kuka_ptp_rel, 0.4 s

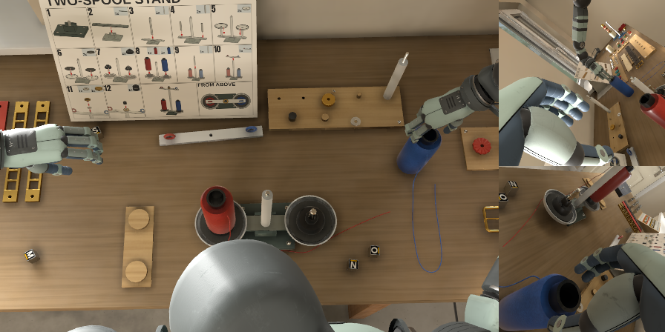R joints 102 41 31 63 18 -62 -140, 507 -320 923, 0 0 -100, -17 99 0, 54, tips 13 6 104, 20 72 105, 5 72 105, -8 34 55. L joints 63 91 128 112 51 -52 -122, 383 282 1136, 9 -41 -91, -18 89 -42, 45, tips 13 -11 105, 18 -68 106, 3 -68 106, -10 -69 102. Torso joints 823. Base. Camera 77 30 1935, 35 0 -94, -3 -100 -1

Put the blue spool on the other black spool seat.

R: PTP_REL {A1 -1.88, A2 -0.44, A3 0.47, A4 -1.26, A5 -0.98, A6 0.18, A7 0.17}
R: GRIP(54.0)
L: GRIP(45.4)
